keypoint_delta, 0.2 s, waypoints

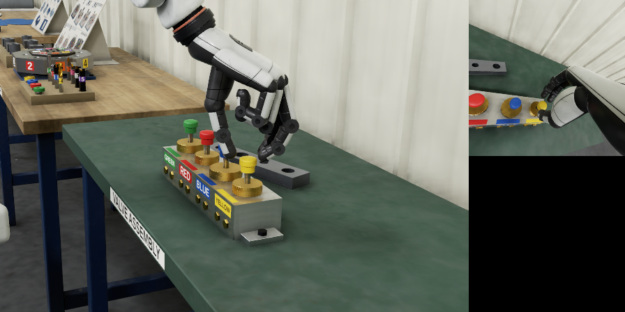R 29 291 942, 1 100 0, 100 -1 1, 32, tips 21 40 177, 34 94 178, 8 93 177, -14 60 82, -31 58 74. Base. Camera 1275, 1 31 95, 100 -3 0

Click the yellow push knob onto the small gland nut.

R490468495472500499525500500t501486500i500513500m501514500r500497507l500498507 B500500500
